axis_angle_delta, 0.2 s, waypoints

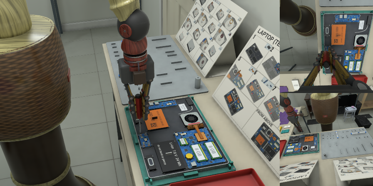R 433 -262 964, 1 0 -100, 99 12 1, 16. Camera 384 -1005 1539, 6 82 -56, 99 -10 -5

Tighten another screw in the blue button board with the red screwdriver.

position: -0.1 0.0 0.0; rotation: -0.01 -0.01 1.00 27.5; gripper: 0.0
